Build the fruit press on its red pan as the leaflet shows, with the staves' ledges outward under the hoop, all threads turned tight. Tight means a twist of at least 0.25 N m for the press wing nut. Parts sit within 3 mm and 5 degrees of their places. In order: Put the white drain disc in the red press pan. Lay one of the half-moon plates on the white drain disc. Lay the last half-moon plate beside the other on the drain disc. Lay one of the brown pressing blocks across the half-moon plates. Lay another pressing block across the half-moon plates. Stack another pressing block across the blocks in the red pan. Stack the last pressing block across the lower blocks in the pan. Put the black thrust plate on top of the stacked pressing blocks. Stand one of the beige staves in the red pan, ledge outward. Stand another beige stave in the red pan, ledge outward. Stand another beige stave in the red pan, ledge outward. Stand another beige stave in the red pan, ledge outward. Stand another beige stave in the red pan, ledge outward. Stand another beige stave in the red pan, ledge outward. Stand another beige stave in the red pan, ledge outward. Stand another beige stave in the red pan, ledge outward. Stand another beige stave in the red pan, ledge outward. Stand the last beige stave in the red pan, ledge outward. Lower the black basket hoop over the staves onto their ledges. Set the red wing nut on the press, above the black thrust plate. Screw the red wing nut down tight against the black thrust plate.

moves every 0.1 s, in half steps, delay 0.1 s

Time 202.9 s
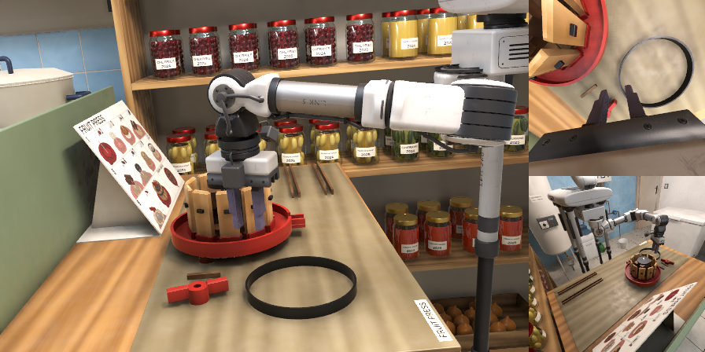C515 R486589458501600503591500458030e572539431

R498556492496502502500
R498528499
R500510500
hold
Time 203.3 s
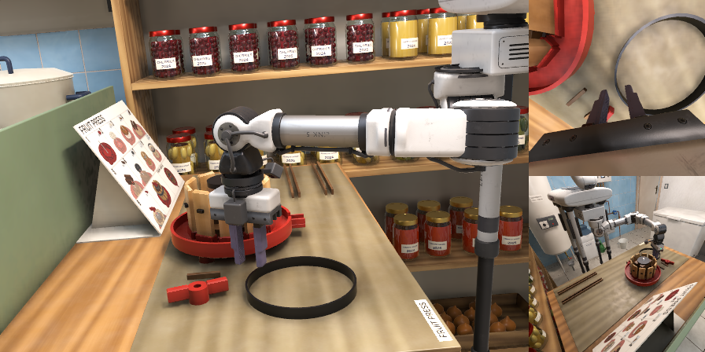C515 R485599456500600500590500457030e573543430

hold
hold
hold
hold
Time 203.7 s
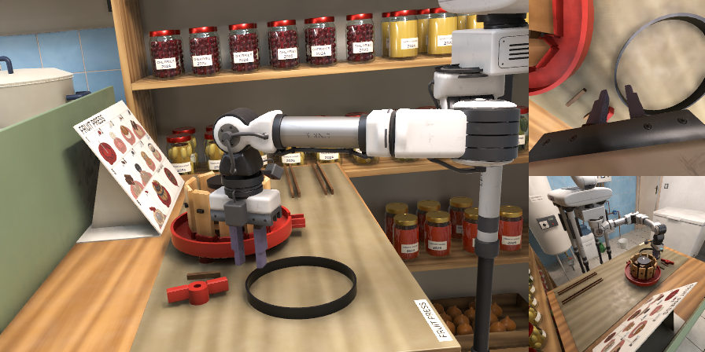C515 R486599456500600501590500457030e573543430

R500498500
hold
hold
hold
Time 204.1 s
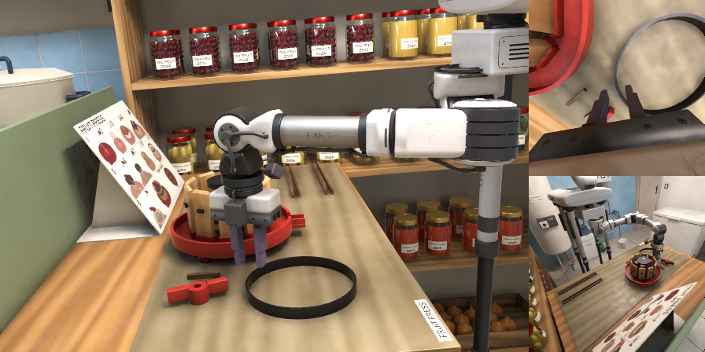C515 R486599456500600501590500457030e573543430

hold
hold
hold
hold
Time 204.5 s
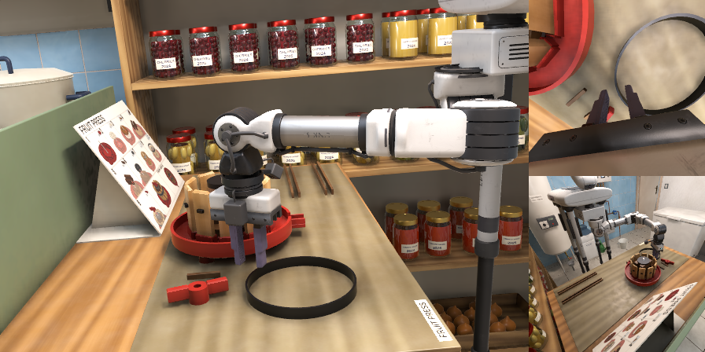C515 R486599456500600501590500457030e573543430

R500514500
R502528501
R502534501
R500530500
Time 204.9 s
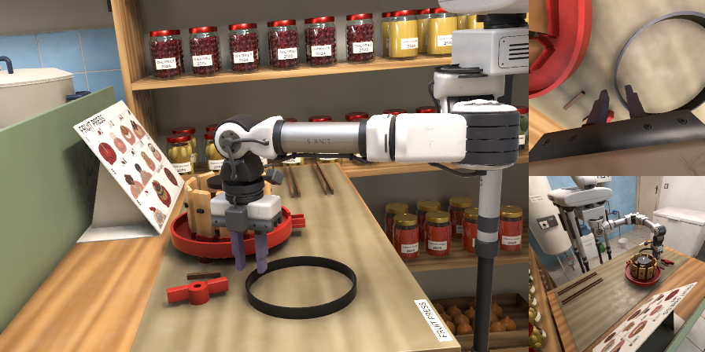C515 R486603456500600501590500457030e573545430

R500520500
hold
hold
R500498500500500500470
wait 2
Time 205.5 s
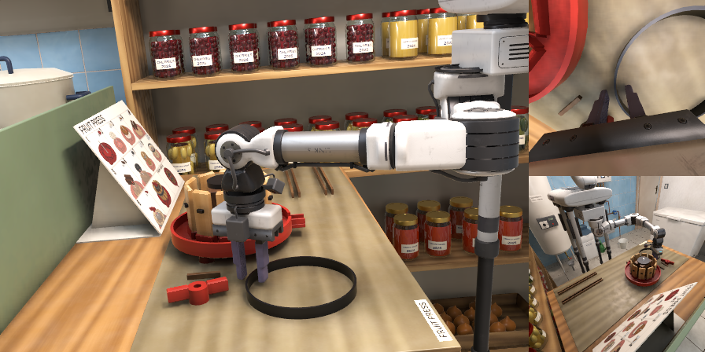C515 R486606456500600501590500457030e573546430

hold
hold
hold
hold
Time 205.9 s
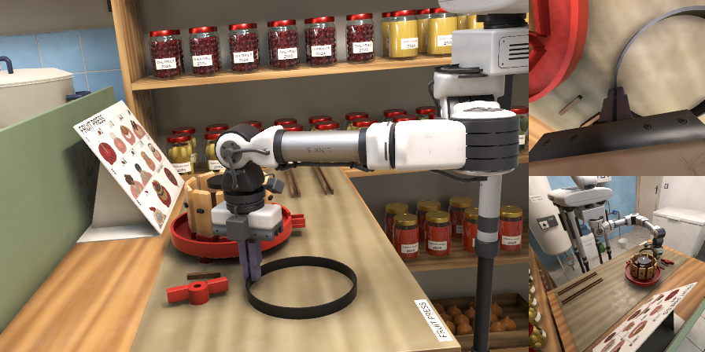C515 R486606456500600501590500457004e573546430

hold
R500472500
R500444500500498500500
R500422500498480499500
R499414502498460499500
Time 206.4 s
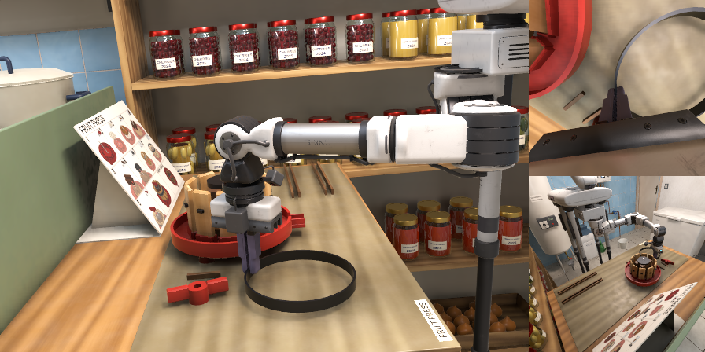C515 R486598456500600501591500459003e573541430

R498406503498444499500
R496398507498432499500
R495392511499426497500
R490392515501424498500
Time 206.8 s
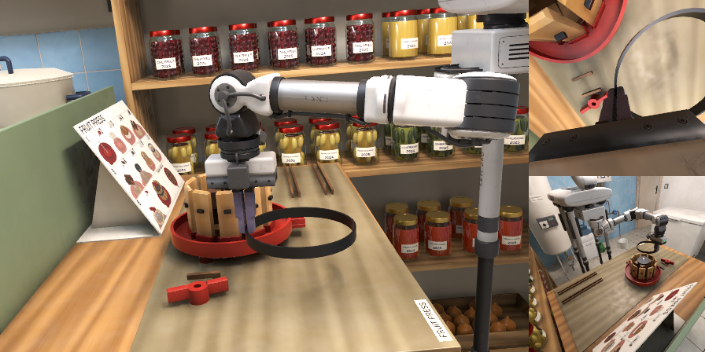C515 R485578457500600500600500502004e572528434

R485396524500424500500
R479402534498424499500
R467422553498422499500
R456452567500422500500e445470543
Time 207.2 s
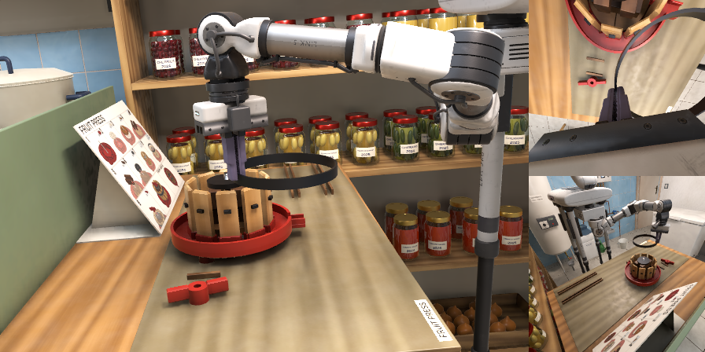C515 R481556463500600500584500555004e566515442

R452498573500426500500e438502532
R455534568501432498500e445514524
R466554554501442498500
R474554541502454501500
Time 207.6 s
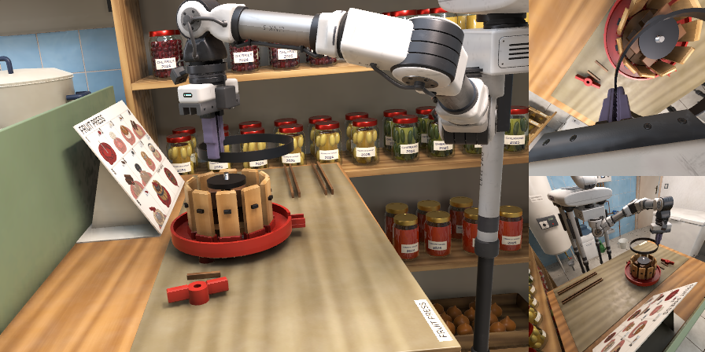C515 R472558477500600499545501590004e555516448

R485550528502472501500
R491544518
R495526508501498498500
hold
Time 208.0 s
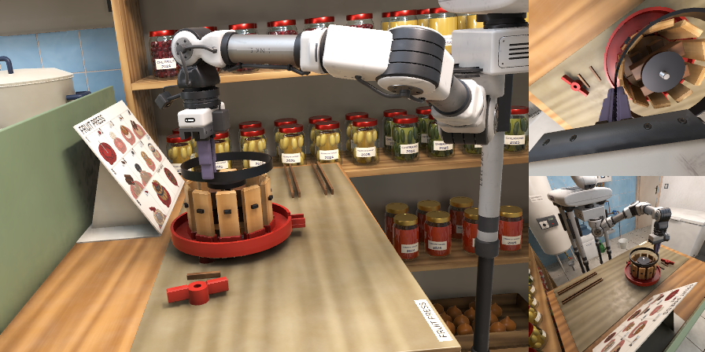C515 R468568483500600499528501596004e552518449

hold
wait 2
R500500500
hold
hold
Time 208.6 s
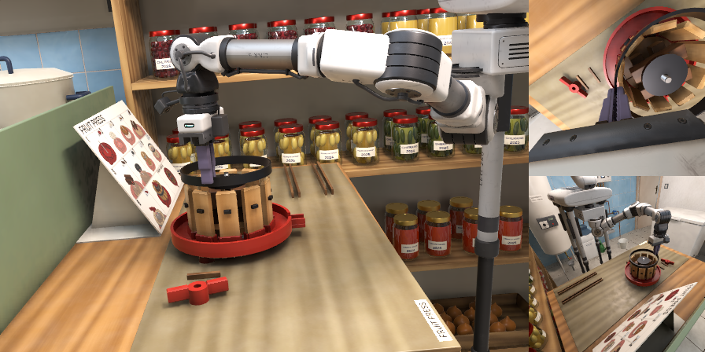C515 R468568483500600499528501596003e551519449

R502498501503500499500
hold
hold
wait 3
R497504501
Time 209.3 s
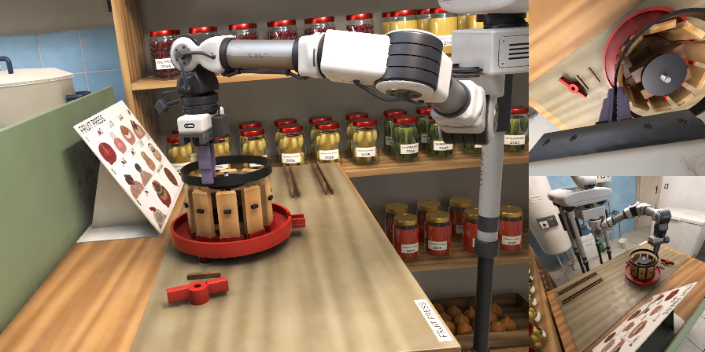C515 R468568483501600500528500596003e552519448

R497510501503500499500
R497512501
R500510500
R502508501497500501500
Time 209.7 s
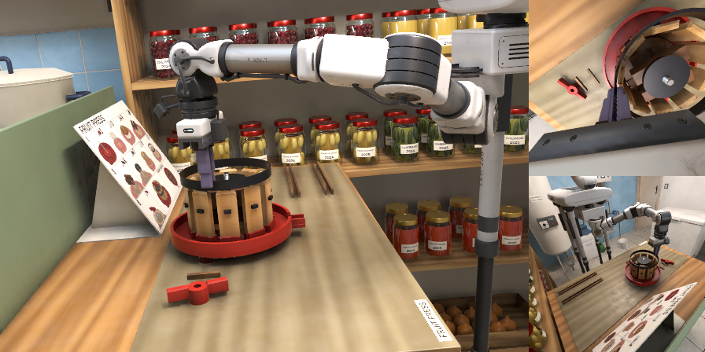C515 R468571483501600500528499596003e551520448

R502508501494500501500
R502506501491500504500e499500502
R500506500490500505500e498506499
R499502502491500504500e496508500
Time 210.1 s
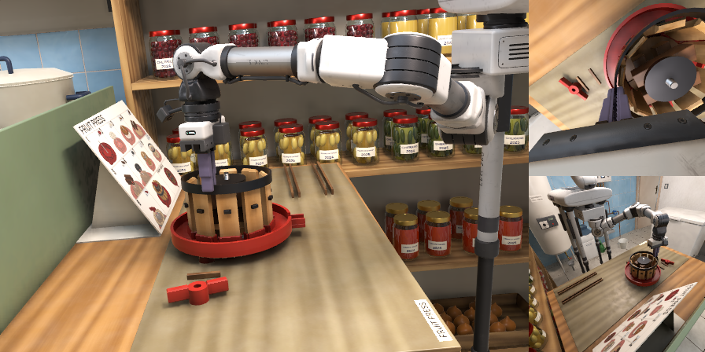C515 R468573483498600494528507596003e551520448

R499500502492500502500e496508500
R502498501
hold
hold
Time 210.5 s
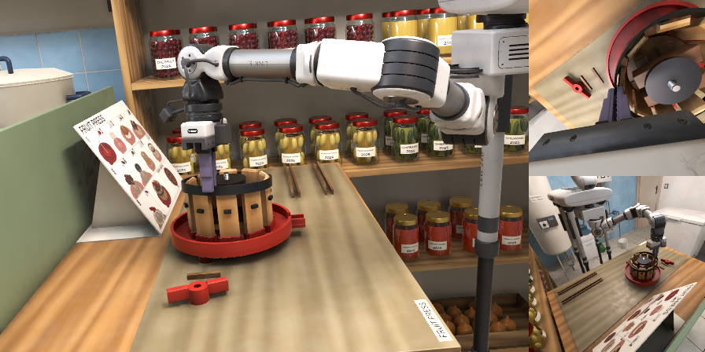C515 R468573483497599489528511595003e551521448

hold
R499500502500500500510
hold
hold
hold
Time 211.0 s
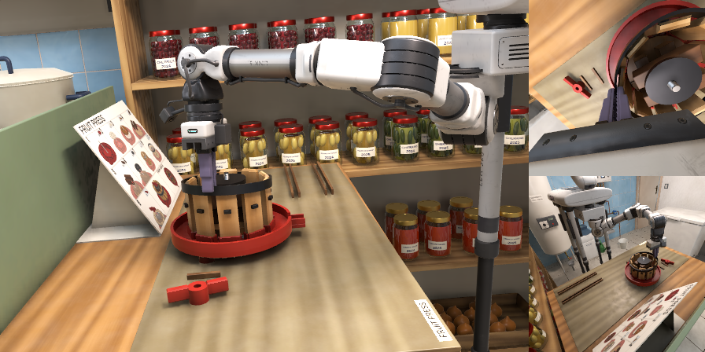C515 R468573483497599489528512595003e550521448

hold
hold
hold
hold
R500484488500502500500
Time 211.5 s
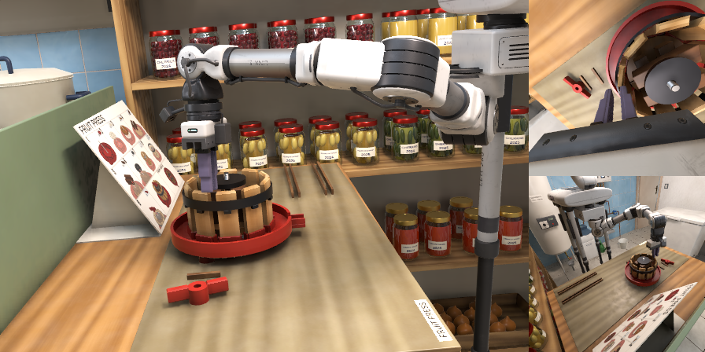C515 R468573483497599489528511595013e550521448

R497470475500508500500
R495482455501522498500
R493506439503536495500
R490528425504548493500
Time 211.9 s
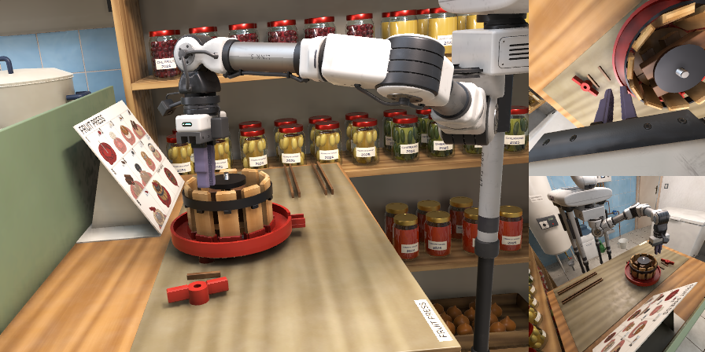C515 R467570475497600491542509590013e552522446

R490540418506558494540
R490550414506564494540
R491556416505564496540
R491562424505562496540
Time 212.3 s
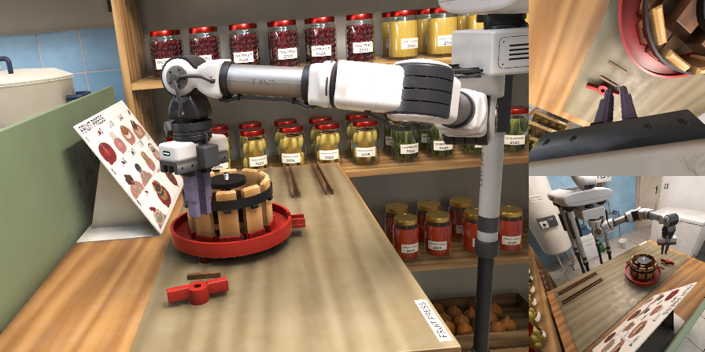C515 R465580457499600496577503564016e554531442

R492562434504558498540
R492558448504550498540
R496554462503540499540
R498548477503526499540
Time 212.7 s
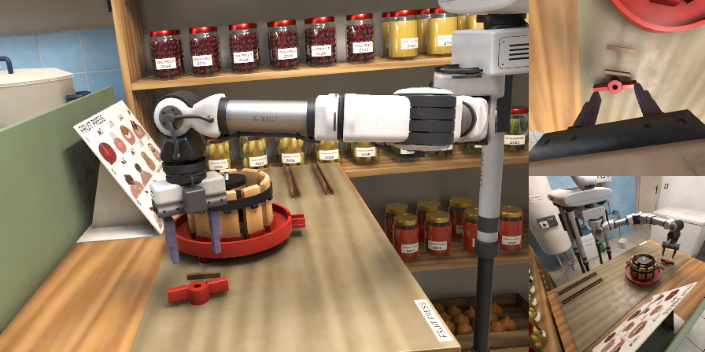C515 R464592446500600500595500532074e554540439

R499540487502512501537
R499522494500504500500
hold
R500500500
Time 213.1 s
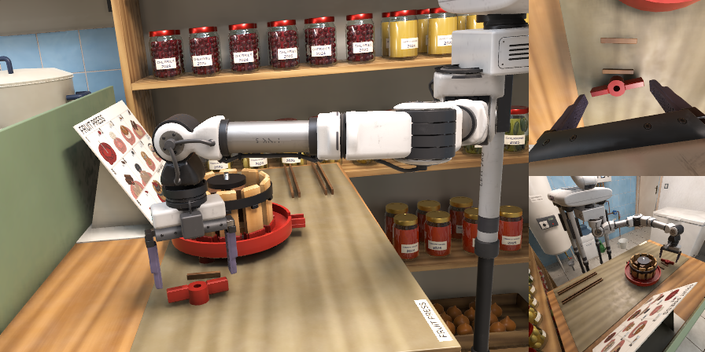C515 R464598444500600500596500527110e554543439

hold
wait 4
R499514502
R501526503
R501532503
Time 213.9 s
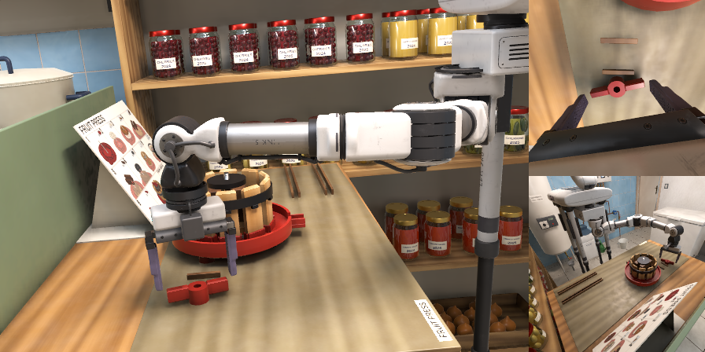C515 R464600444500600500596500527110e554544439

R500528500
R500518500
hold
hold
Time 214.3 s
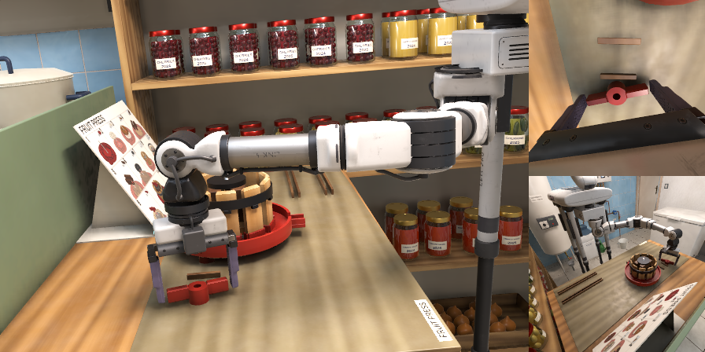C515 R464604444500600500596500527110e554546438

R500500500500500500460
R500500500500500500460
R500500500500500500460
hold
R500500500500500500490
R500500500500500500490
